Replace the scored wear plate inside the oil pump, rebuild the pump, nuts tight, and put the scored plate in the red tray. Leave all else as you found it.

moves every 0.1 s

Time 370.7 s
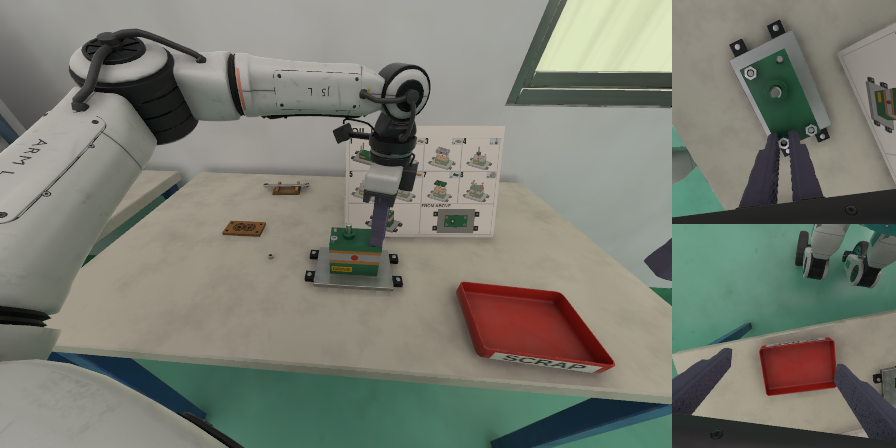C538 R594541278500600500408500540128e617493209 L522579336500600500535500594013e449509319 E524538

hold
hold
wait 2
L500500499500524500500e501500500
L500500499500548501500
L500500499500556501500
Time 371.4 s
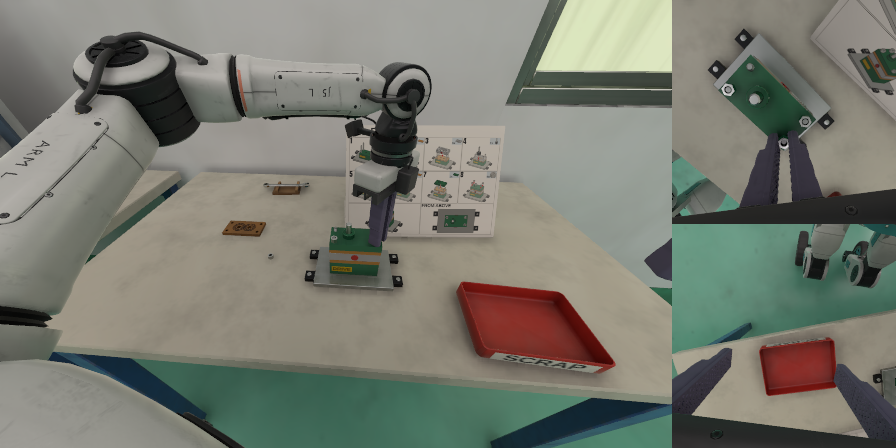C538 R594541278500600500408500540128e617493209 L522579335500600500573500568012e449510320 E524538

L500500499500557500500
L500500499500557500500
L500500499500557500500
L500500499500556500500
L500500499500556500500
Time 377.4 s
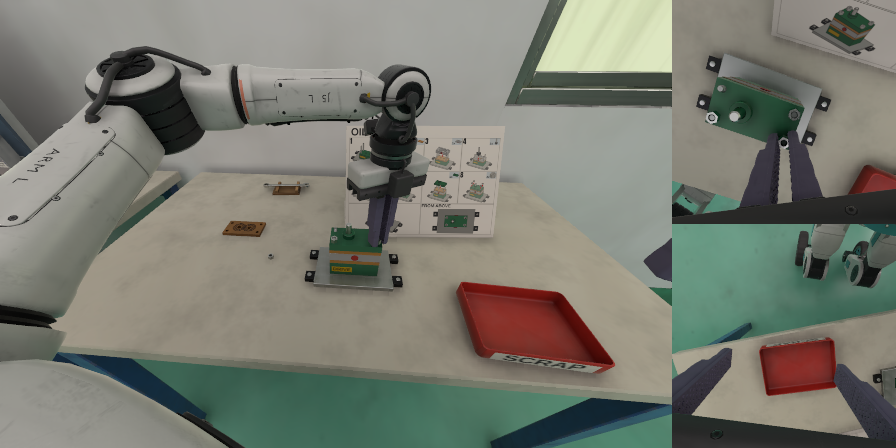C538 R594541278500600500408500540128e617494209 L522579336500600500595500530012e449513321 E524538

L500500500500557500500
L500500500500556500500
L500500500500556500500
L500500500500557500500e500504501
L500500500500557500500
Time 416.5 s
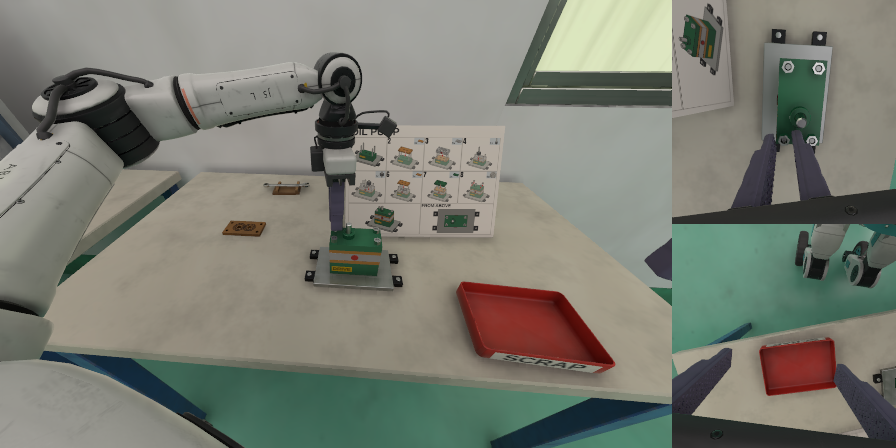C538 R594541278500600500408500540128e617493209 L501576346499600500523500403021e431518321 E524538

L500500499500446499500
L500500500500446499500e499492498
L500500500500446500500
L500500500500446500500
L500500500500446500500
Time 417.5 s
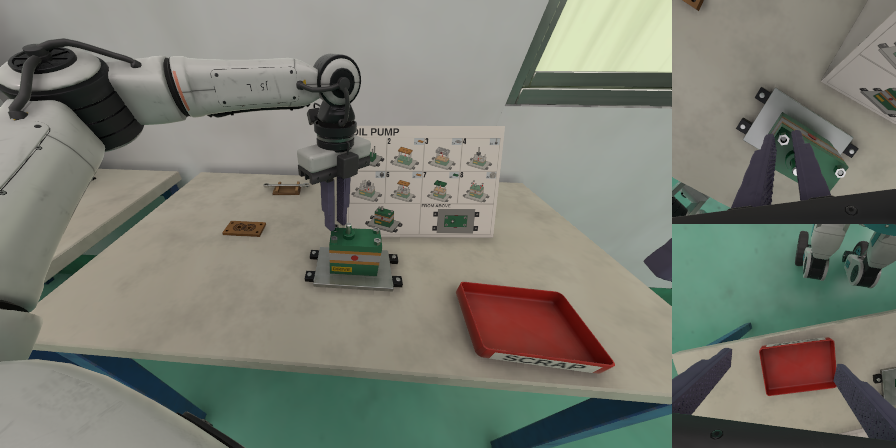C538 R594541278500600500408500540128e617494209 L501577346500600500573500568021e430512319 E524538

L500508500500447500479
L500506500499467500500
L500502500500489500500
hold
L500500500
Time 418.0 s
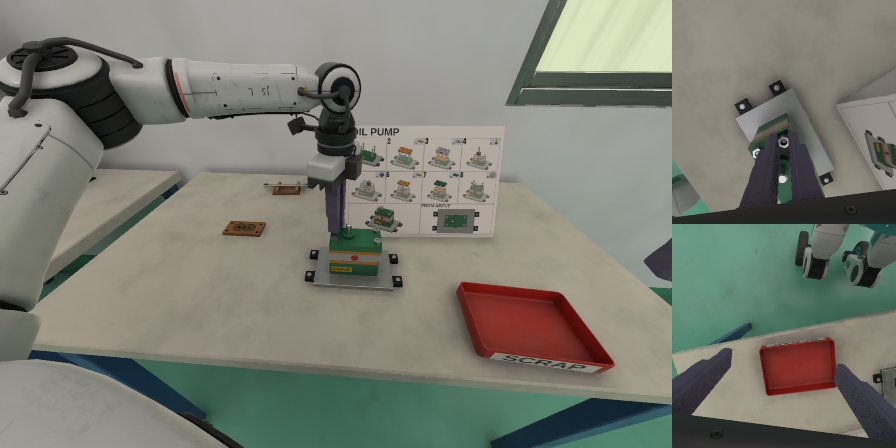C538 R594541278500600500408500540128e617494209 L501579346500600500540500591012e430511319 E524538

hold
L500500500500504500500
L500500500500524500500
L500500500500546500500
L500500500500555500500e499506502
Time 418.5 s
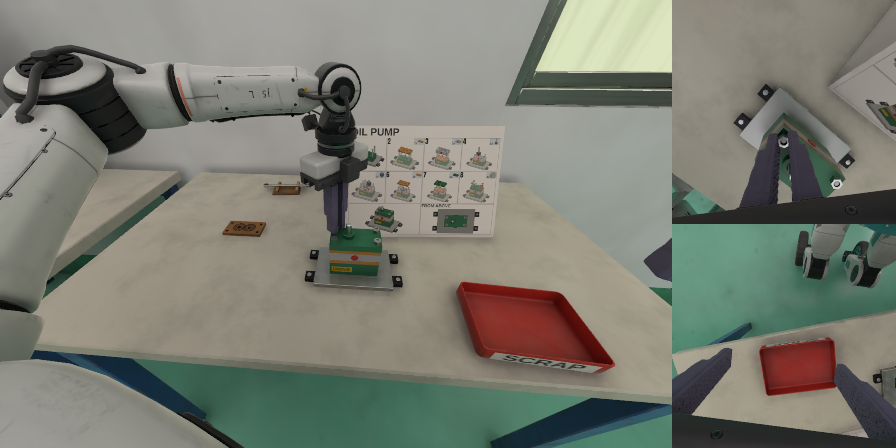C538 R594541278500600500408500540128e617494209 L501579346500600500578500563012e430513320 E524538

L500500500500556500500
L500500501500557500500
L500500501500557500500
L501500501500556500500e500504501
L501500501500556500500
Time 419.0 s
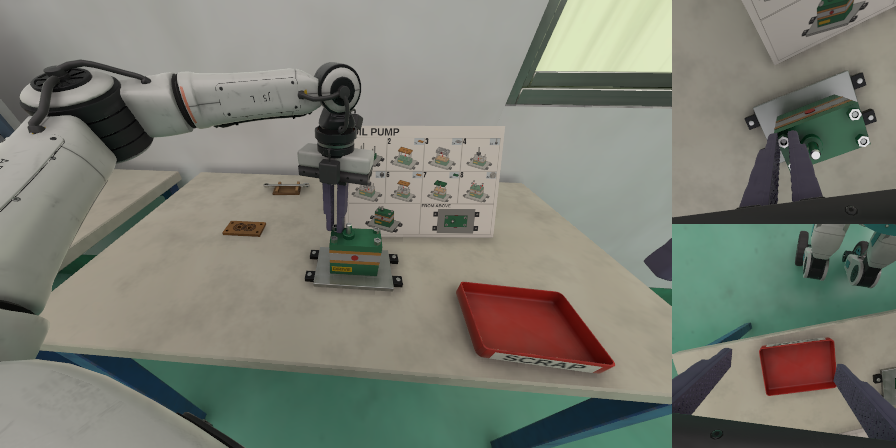C538 R594541278500600500408500540128e617494209 L500579346499600500592501460012e430516321 E524538

L501500501500557499500
L501500501500557499500
L502500500500557500500
L502500500500557500500e500503501
L502500500500557499500
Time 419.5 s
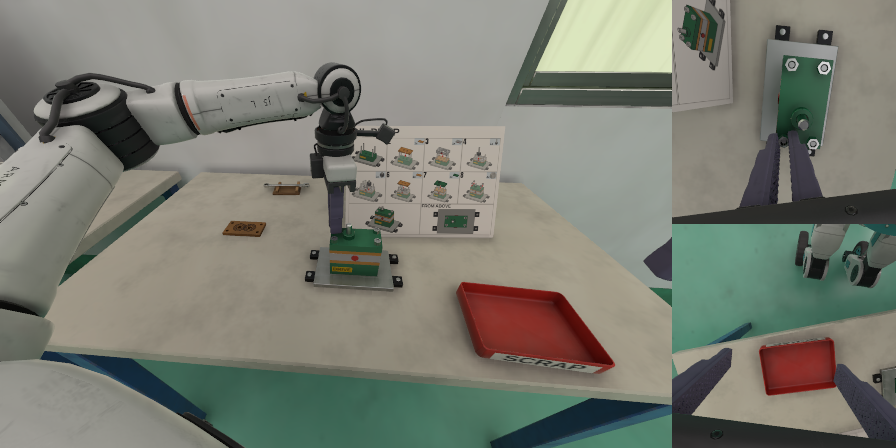C538 R594541278500600500408500540128e617494209 L500579346499600500517500402012e430519322 E524538

L502500500500556499500
L502500500499556500500
L502500499499557500500
L502500499500557500500e500502500
L502500499500557500500
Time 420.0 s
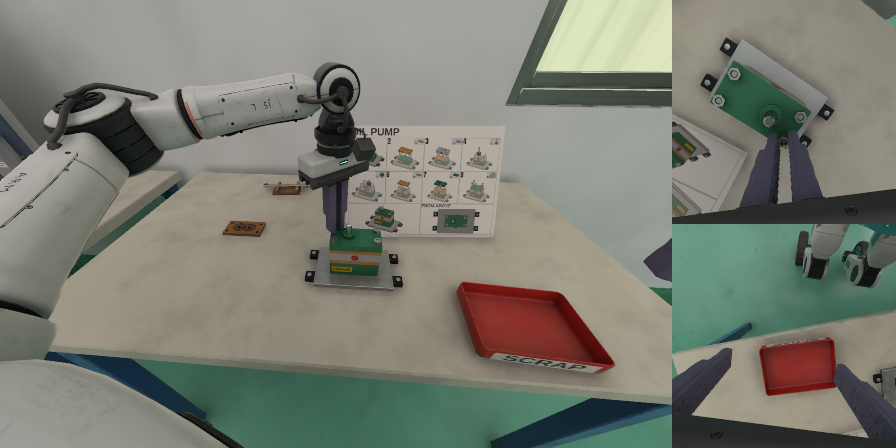C538 R594541278500600500408500540128e617494209 L500579346500600501421500439012e430522322 E524538

L502500499499557500500
L502500498499557500500
L501500498500557500500
L501500498500553500500e499501500
L501500498500532500500
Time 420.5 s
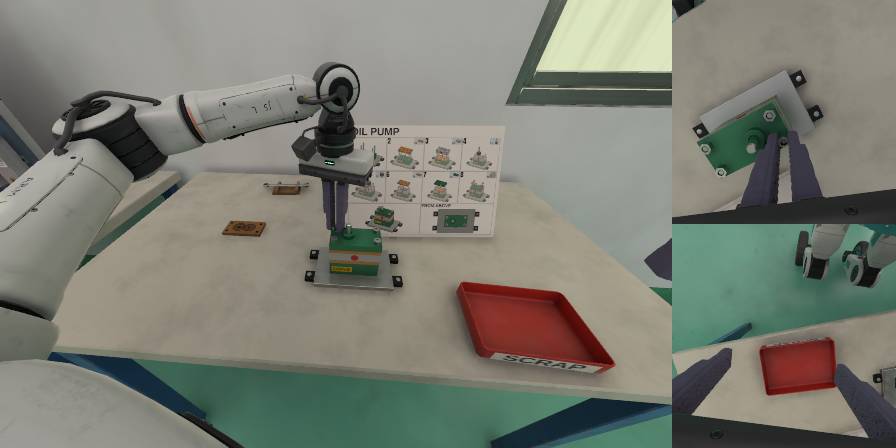C538 R594541278500600500408500540128e617493209 L501579346500600500411500545012e430524323 E524538

L501500498500511500500
hold
hold
L500500498499524500500
L500500498500544500510
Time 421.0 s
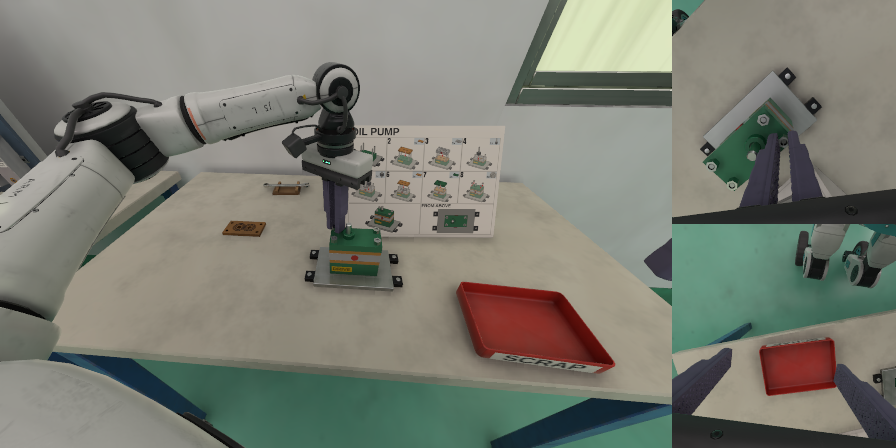C538 R594541278500600500408500540128e617493209 L501579346500600500421500561012e430524323 E524538

L500500499500531500505
L500500499499511500500
hold
hold
hold
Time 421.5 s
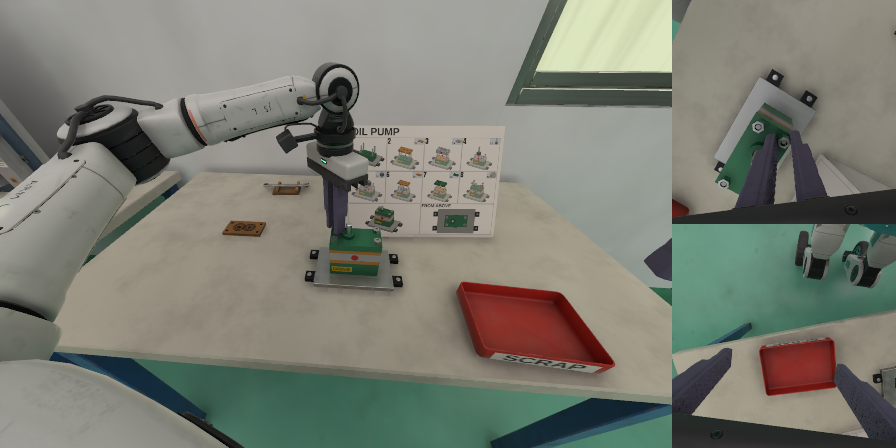C538 R594541278500600500408500540128e617494209 L501579346500600500441500581017e430525323 E524538

L500499499500498500500
L500495500500488500500
L500490500500476500504
L501492500500462500500
L500498500500451500500e501493499
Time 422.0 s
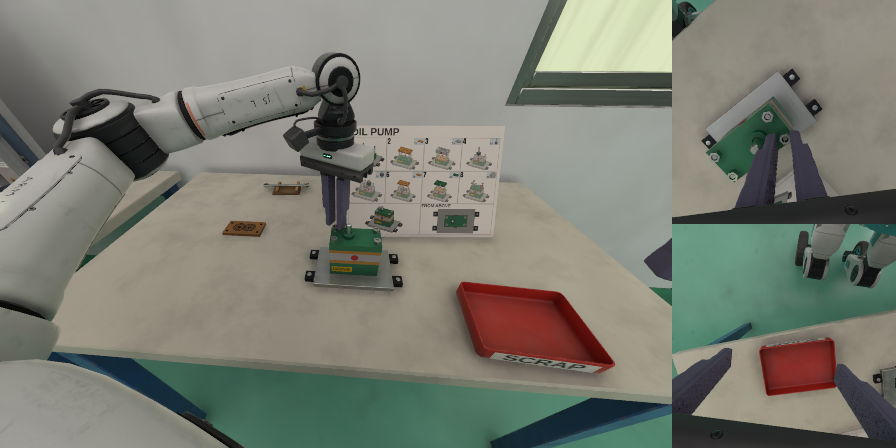C538 R594541278500600500408500540128e617494209 L501576346501600500417500555017e431523323 E524538

L500501500500447500500
L500500500500446500500
L500500500499446500500
L500500500499446500500
L500500500500446500500e499493498
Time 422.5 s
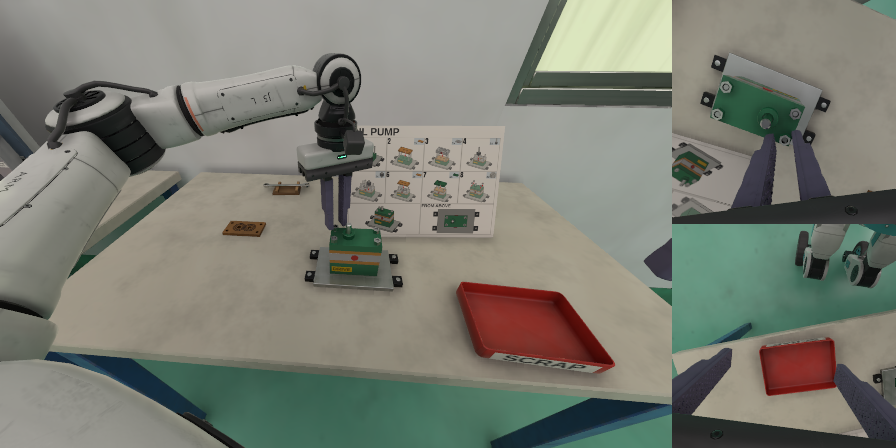C538 R594541278500600500408500540128e617493209 L501576346500600500415500447021e431521322 E524538

L500500500500446500500
L500500500500446500500
L500500500500446500500
L500500500500446500500
L500500500500446500500e499493498
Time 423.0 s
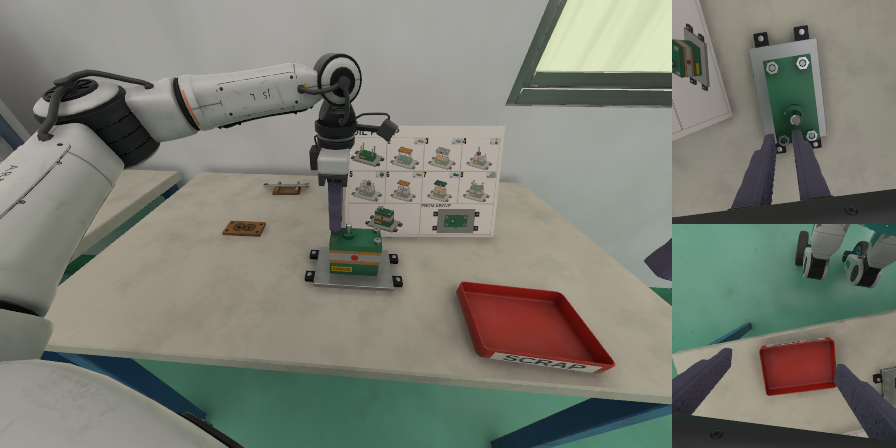C538 R594541278500600500408500540128e617494209 L501576346500600500503500400021e431519321 E524538

L500500500500446500500
L500499500500446500500
L500500500500446500500
L500500500500446500500
L500500500500446500500e500492497
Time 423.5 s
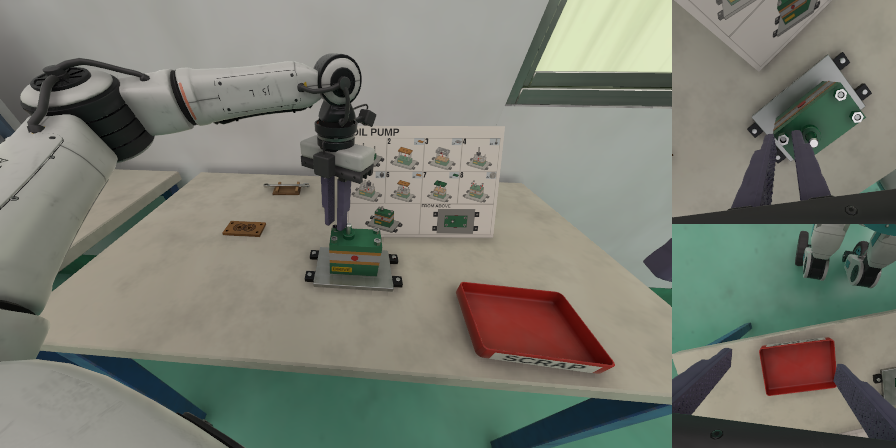C538 R594541278500600500408500540128e617494209 L501576346500600499588500452021e431516321 E524538

L500500500500446500500
L500500500500446500500
L500500500500446500500
L500500500500446500500
L500500500500446500500
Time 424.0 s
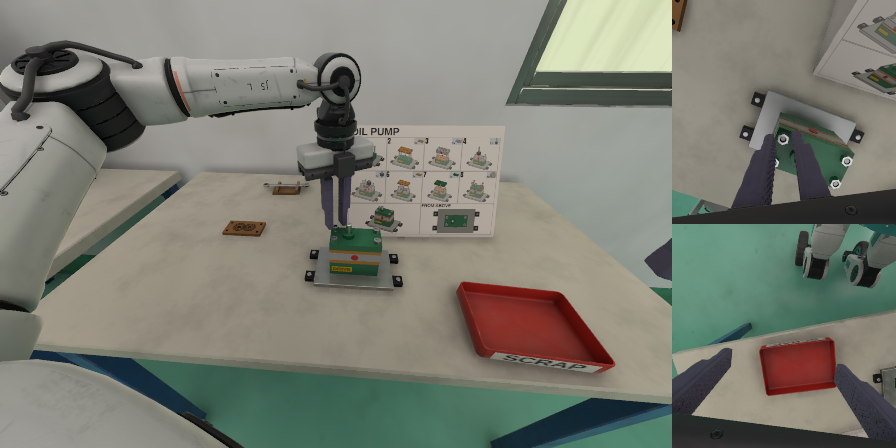C538 R594541278500600500408500540128e617493209 L501576346500600500586500551021e431512319 E524538

L500505500500445500500e501491497
L500510500500448500479e501494498
L500507500500467500500
hold
L500500500
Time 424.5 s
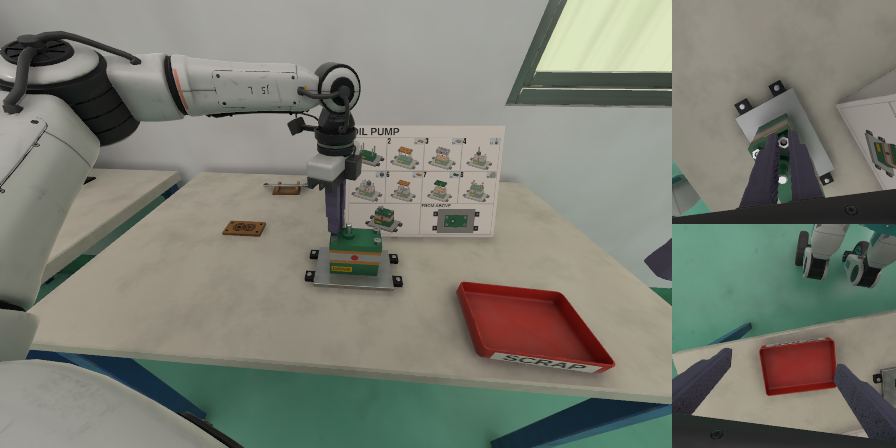C538 R594541278500600500408500540128e617493209 L501579346500600500541500591012e431510319 E524538

L500500500500504500500
L500500500500524500500
L500500500500546500500
L500500500500555500500
L500500500500556500500
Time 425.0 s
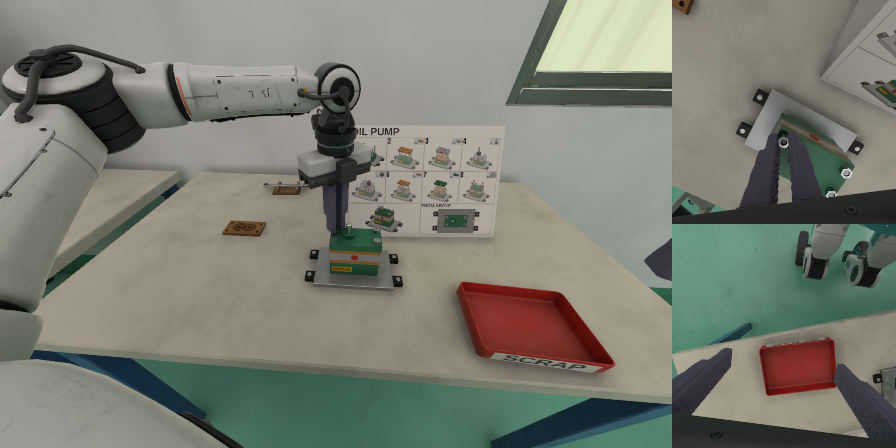C538 R594541278500600500408500540128e617493209 L501579346500600500590500544012e430513320 E524538

L500500500500557500500e500505502
L501500500500557500500
L501500501500556500500
L501500501500556500500
L501500501500557500500
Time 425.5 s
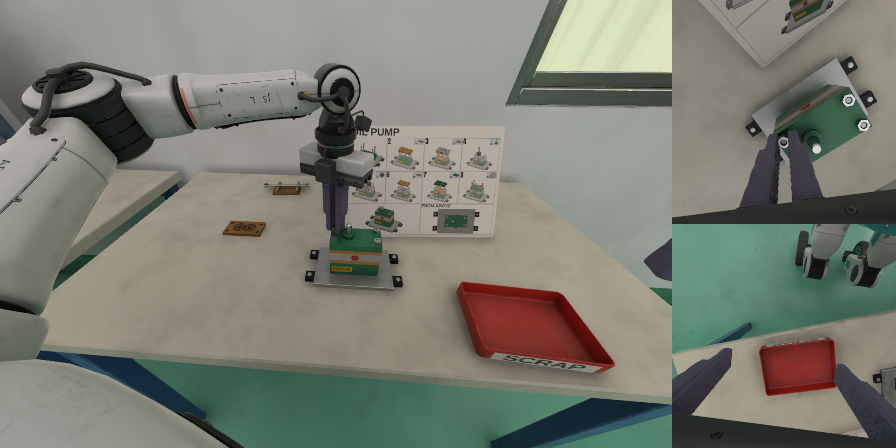C538 R594541278500600500408500540128e617494209 L501579346500600500587500450012e430516321 E524538

L501500500500557500500e500503501
L502500500500557500500
L502500500500557499500
L502500500500557499500
L502500500500556499500
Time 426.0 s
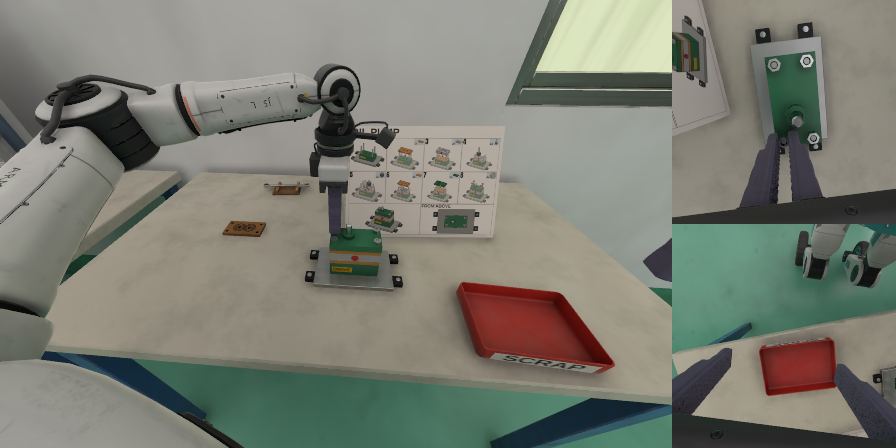C538 R594541278500600500408500540128e617494209 L500579346499600500485500401012e430520322 E524538

L502500500500556500500e501504501
L502500499500557500500
L502500499500557500500
L502500499500557500500e501503501
L502500499499557500500
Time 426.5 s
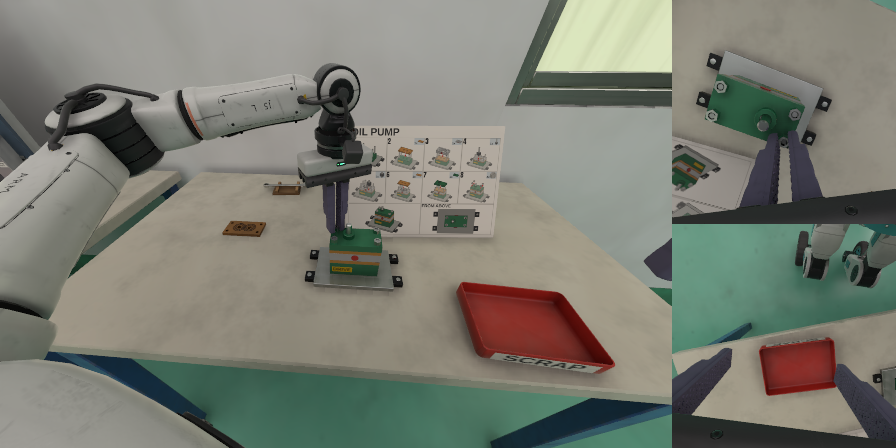C538 R594541278500600500408500540128e617494209 L501579346500600501405500468012e430522322 E524538

L501500499499557500500
L501500499500557500500
L501500498500557500500e499502500
L501500499500556500500
L501500499500552500510
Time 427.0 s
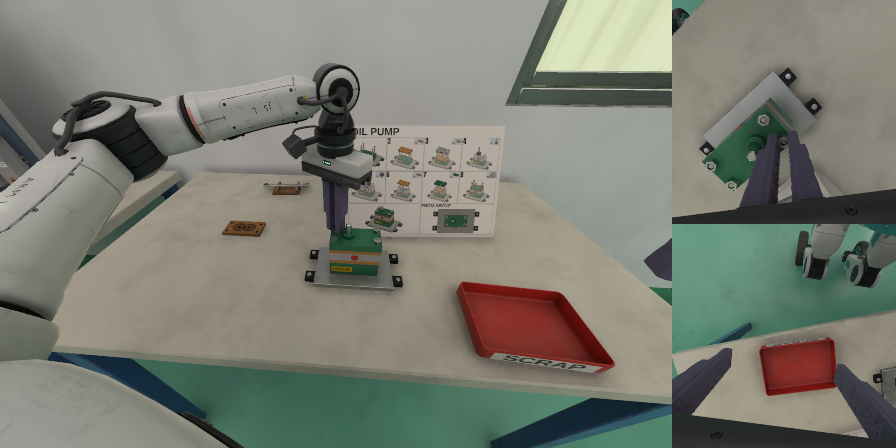C538 R594541278500600500408500540128e617493209 L501579346500600500420500561012e430524323 E524538

L500500499500533500505
L500500499
hold
L500500499500500500500
hold
hold
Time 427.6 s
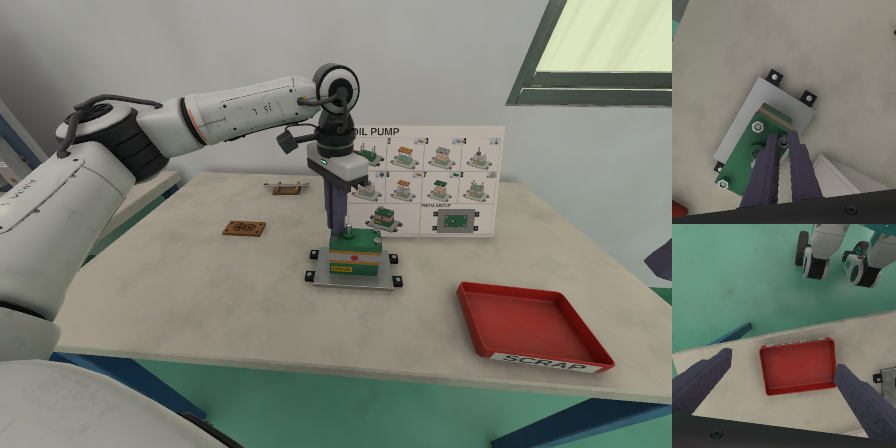C538 R594541278500600500408500540128e617493209 L501579346500600500442500581017e430525323 E524538

hold
L500499500500498500500
L500494500500488500500
L500489500500476500504
L500492500500462500500
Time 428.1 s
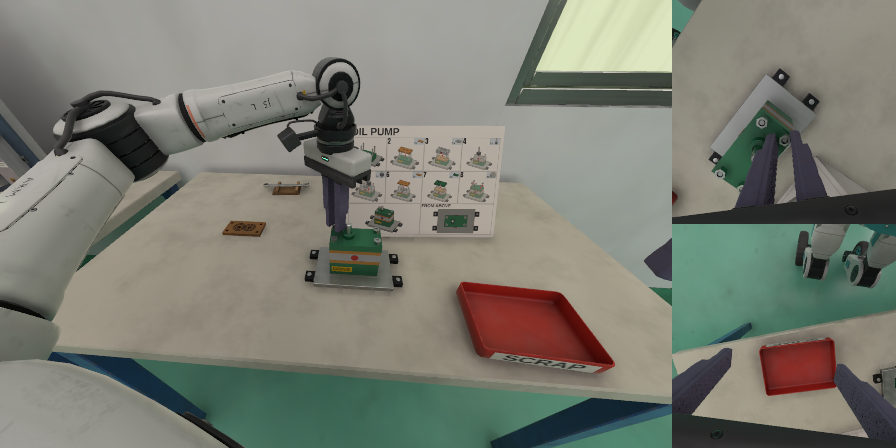C538 R594541278500600500408500540128e617493209 L501577346500600500431500573017e430523323 E524538

L500498500500451500500e501493499
L500500500499447500500
L501500500500446500500
L500501500500446500500
L500500500500446500500e499494498
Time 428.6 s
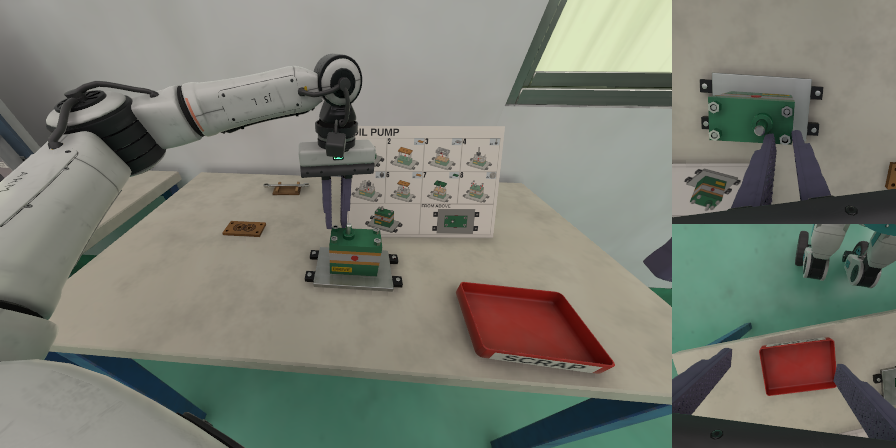C538 R594541278500600500408500540128e617494209 L501577346500600500403500476021e431521322 E524538

L500499500500446500500
L500499500500446499500
L500500500500446499500
L500501500500446500500
L500500500500446500500e500493498
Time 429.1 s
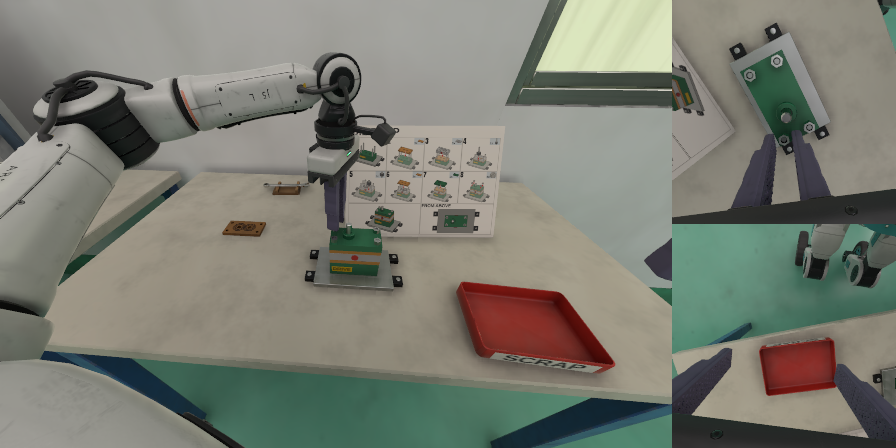C538 R594541278500600500408500540128e617493209 L501576346500600500462500408021e431519321 E524538

L500500500500446500500
L500500500500446500500
L500500500500446500500
L500500500500446500500e500493498
L500500500500446500500
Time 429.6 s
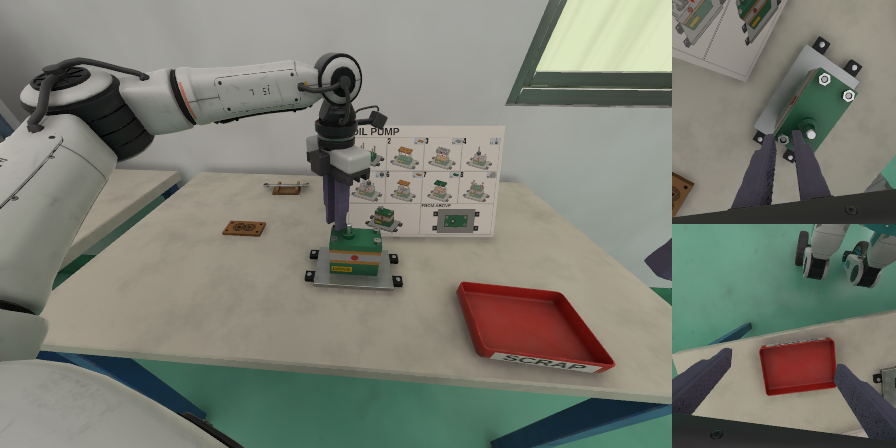C538 R594541278500600500408500540128e617493209 L501576346499600500569500427021e431515320 E524538

L500500500500446500500
L500500500500446500500
L500499500500446500500e499492497
L500500500500450500500
L500500500500469500500
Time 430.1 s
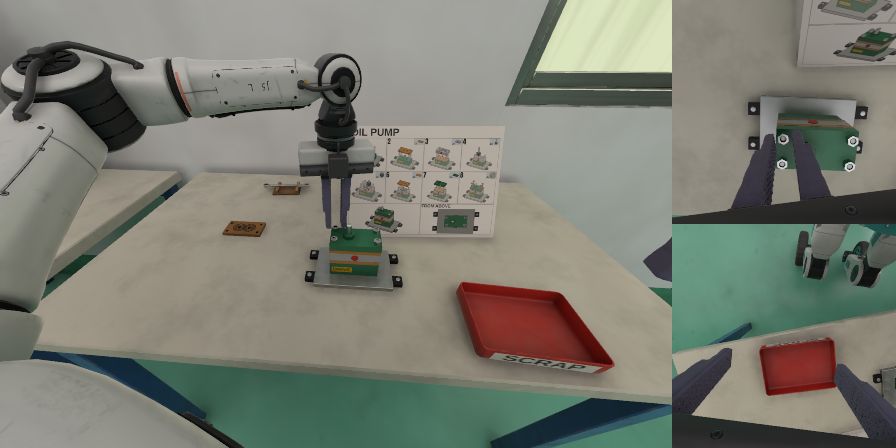C538 R594541278500600500408500540128e617494209 L501576346500600500598500520021e431512319 E524538

L500500500
hold
hold
L500500500500477500500
L500501500500453500500
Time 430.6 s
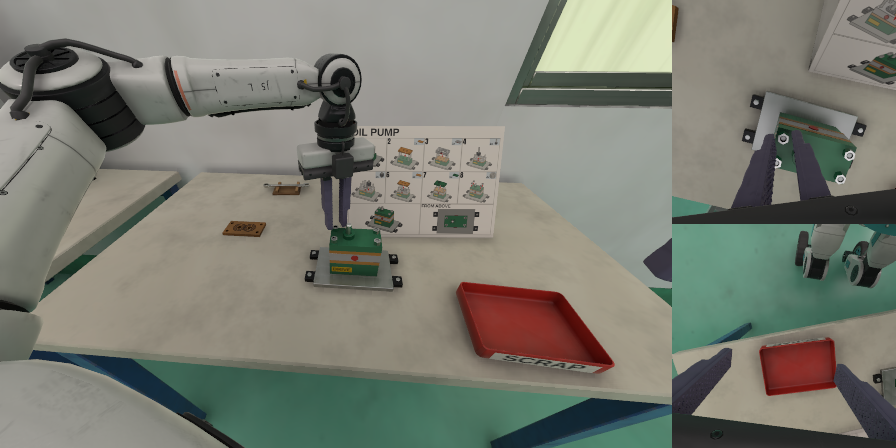C538 R594541278500600500408500540128e617494209 L501576346500600500591500543021e431511319 E524538

L500506500500445500500
L500511500500448500479e501495498
L500508500500468500500
L500502500500489500500
hold
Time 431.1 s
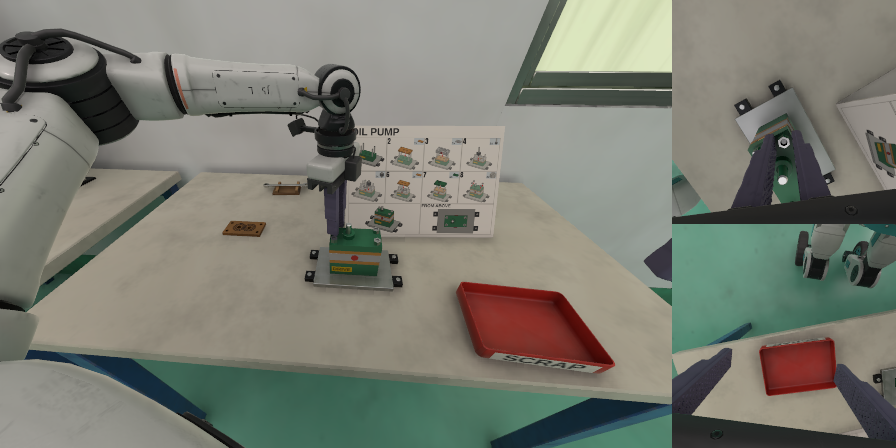C538 R594541278500600500408500540128e617494209 L501579346500600500541500591019e431509318 E524538

hold
hold
L500500500500504500500
L500500500500523500500
L500500500500544500500
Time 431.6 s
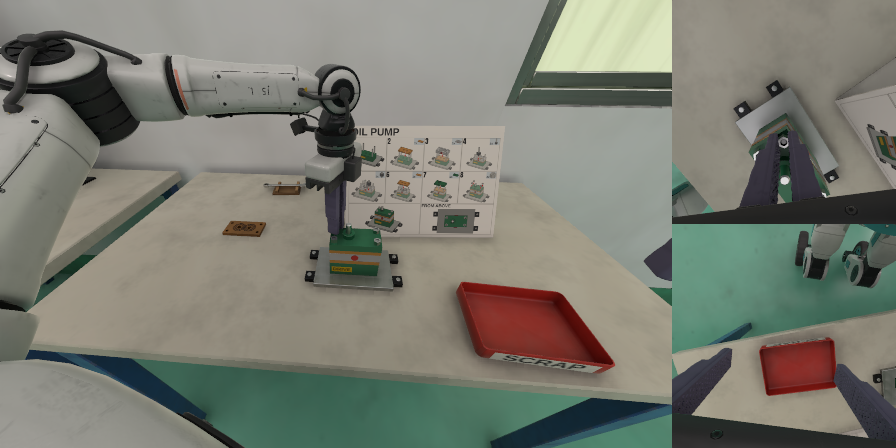C538 R594541278500600500408500540128e617494209 L501579346500600500554500584012e431510319 E524538

L500500500500553500500
L500500500500554500500
L500500500500554500500e499504501
L500500501500554500500
L501500501500554500500
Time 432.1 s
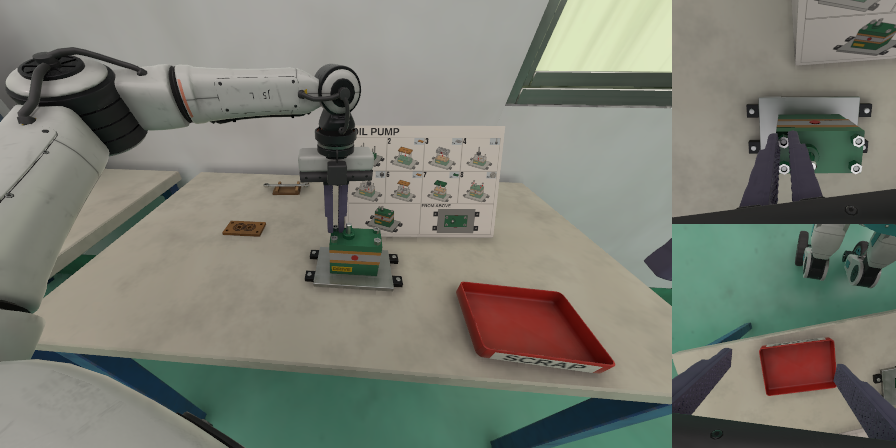C538 R594541278500600500408500540128e617494209 L501579346500600500600500496012e430514320 E524538

L501500501500554500500
L501500501500554499500
L501500501500555499500
L502500500500555499500e500503501
L502500500500554499500
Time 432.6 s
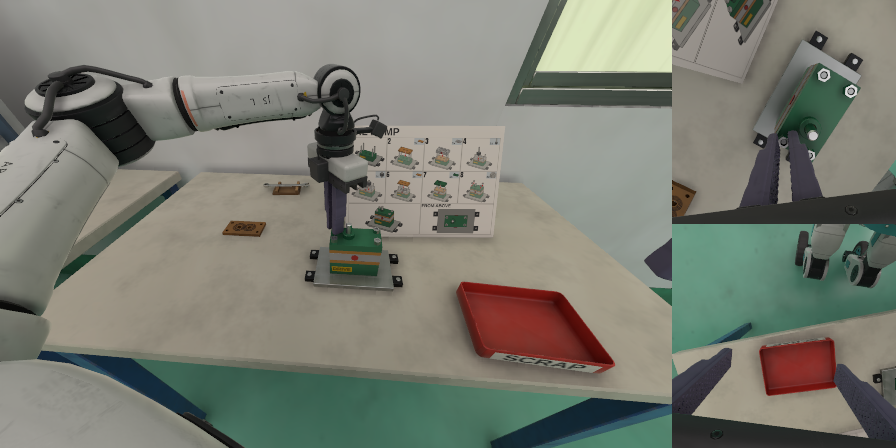C538 R594541278500600500408500540128e617493209 L500580346499600500547500412012e430517321 E524538

L502500500500554499500
L502500500500555500500
L502500500500555500500
L502500499500554499500
L502500499500554499500e500502501
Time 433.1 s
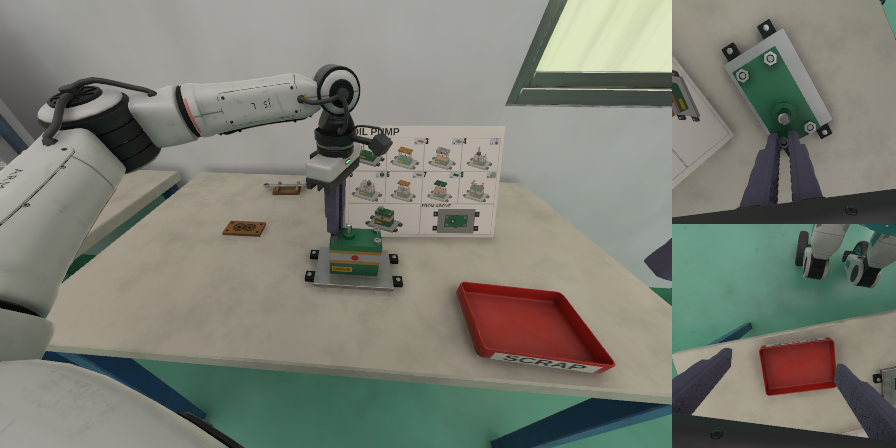C538 R594541278500600500408500540128e617493209 L500580346500600500447500415012e430521322 E524538

L502500499500555500500
L502500499500555500500
L502500499500551500510
L501500498500531500505
L501500498500510500500
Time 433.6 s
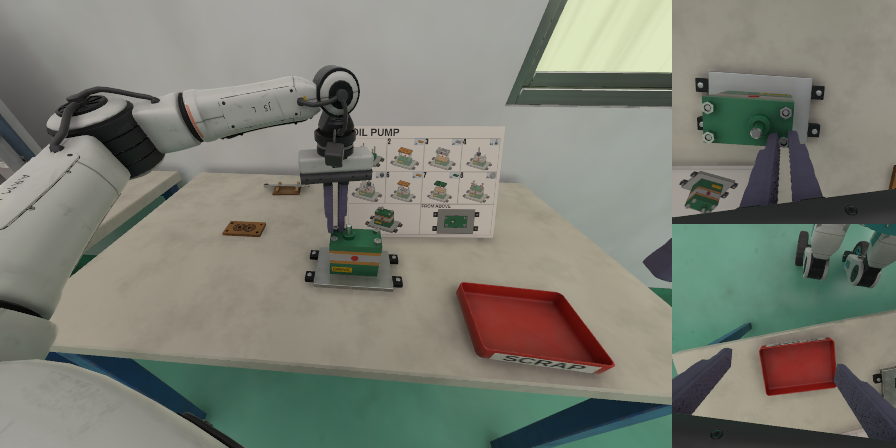C538 R594542278500600500408500540128e617494209 L501580346500600501401500486012e430523322 E524538

hold
hold
hold
L500499500499498500500
L500493500499488500500
